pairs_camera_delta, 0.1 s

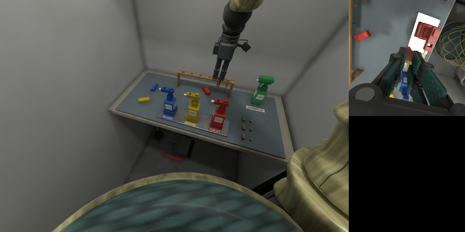R 204 -188 616, 0 64 77, -33 72 -60, 13. Camera 643, 0 -65 -76

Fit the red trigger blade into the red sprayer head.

position x=-4 y=+30 z=-32 rotation rx=-0.6 ry=-0.1 rz=+0.0 grip=-12
